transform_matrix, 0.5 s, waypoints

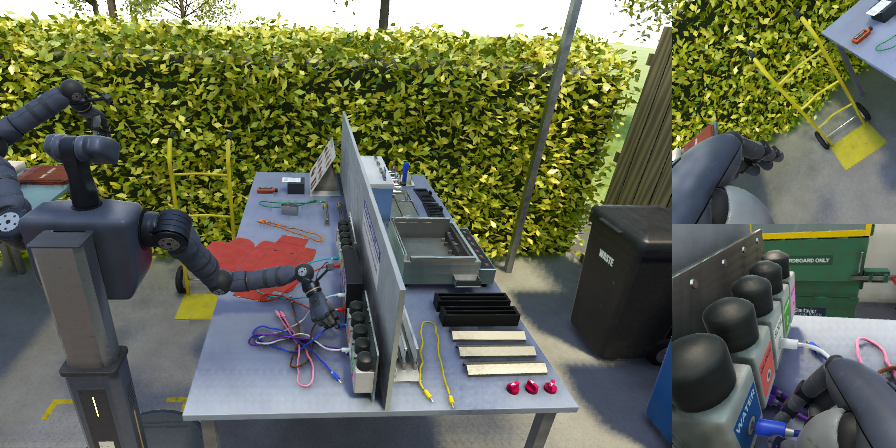R 73 -751 66, -7 -63 -77, -99 10 0, 0, tips 14 37 123, 16 58 125, 7 45 63, -10 43 56, -22 41 51. L 530 145 589, 0 0 -100, -100 0 0, 96, tips 15 12 123, 21 -106 124, 4 -106 125, -13 -107 122, -28 -104 102. Base. Camera -1145 -632 1081, 89 -7 -45, -6 -100 4
right matrix: -0.077 -0.995 -0.066 0.073 -0.768 0.101 -0.632 -0.751 0.636 0.002 -0.772 0.066; gripper: 0.000; thumb: 0.014 0.037 0.123; index: 0.016 0.058 0.125; middle: 0.007 0.045 0.063; ring: -0.010 0.043 0.056; little: -0.022 0.041 0.051
left matrix: 0.000 -1.000 0.000 0.530 -1.000 0.000 -0.002 0.145 0.002 0.000 -1.000 0.589; gripper: 0.096; thumb: 0.015 0.012 0.123; index: 0.021 -0.106 0.124; middle: 0.004 -0.106 0.125; ring: -0.013 -0.107 0.122; little: -0.028 -0.104 0.102
base: 0.000 0.000 0.000

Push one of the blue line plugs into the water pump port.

right matrix: -0.052 -0.998 -0.038 0.074 -0.766 0.064 -0.639 -0.747 0.640 -0.004 -0.768 0.068; gripper: 0.002; thumb: 0.014 0.035 0.124; index: 0.016 0.060 0.125; middle: 0.007 0.044 0.063; little: -0.021 0.041 0.051
left matrix: 0.000 -1.000 -0.001 0.530 -1.000 0.000 -0.001 0.143 0.001 0.001 -1.000 0.589
